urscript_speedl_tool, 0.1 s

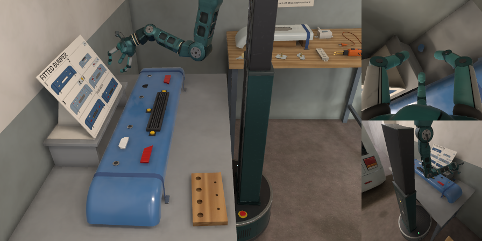R -358 647 1488, -57 81 10, 78 51 37, 62, tips 0 -39 153, 34 20 152, -34 20 152. Base. Camera 845, -3 56 83, 100 6 0

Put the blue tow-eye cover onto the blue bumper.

speedl(in_tool([0.080, -0.149, 0.064, 0.28, -0.80, -0.32]), a=5)
rq_move(147)
set_thumb([0.000, 0.000, 0.000])
set_index([0.000, 0.000, 0.000])
set_middle([0.000, 0.000, 0.000])
set_base([0.000, 0.000, 0.00])
